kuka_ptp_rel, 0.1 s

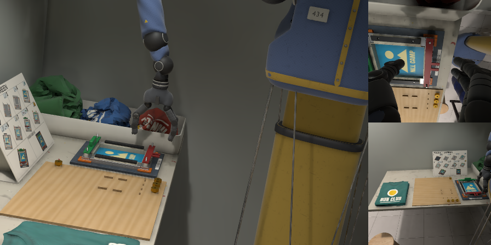R joints 18 107 -104 133 -5 -27 -20, 68 -590 122, 0 0 -100, -32 95 0, 117, tips 0 -73 177, 15 67 178, -15 67 178. Torso joints 945. Camera 2032 233 803, -90 -33 -28, -38 91 15

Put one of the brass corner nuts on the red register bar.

PTP_REL {A1 0.13, A2 0.10, A3 0.49, A4 0.42, A5 -0.38, A6 -0.16, A7 -0.72}
GRIP(101.6)
SET_thumb({thumb_x 0.0, thumb_y 2.9, thumb_z 0.0})
SET_index({index_x 0.0, index_y -3.3, index_z 0.0})
SET_middle({middle_x 0.0, middle_y -3.3, middle_z 0.0})
